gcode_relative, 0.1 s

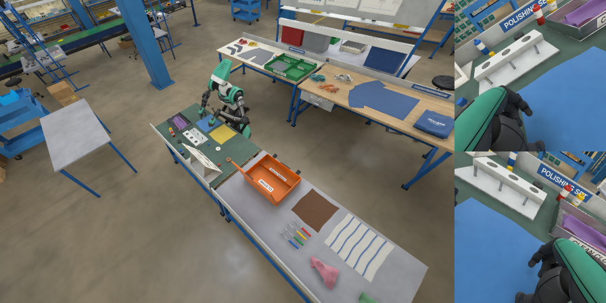R 416 -86 32, 0 18 -98, 100 1 1, 28, tips 15 17 125, 15 77 125, 6 43 75, -10 40 66, -21 39 60. L 428 112 32, -1 -17 -99, -100 6 0, 27, tips 15 -17 124, 15 -76 125, 6 -43 74, -10 -40 66, -22 -39 60. Base. Camera 1277 1692 1656, -34 -53 -78, -75 65 -12

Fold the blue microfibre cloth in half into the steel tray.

T1 G91 G1 X0.1 Y-0.3 Z-0.7 A0.0 B0.0 C0.0 S28.5
T2 G91 G1 X-0.1 Y0.0 Z-0.9 A0.0 B0.0 C0.0 S27.6
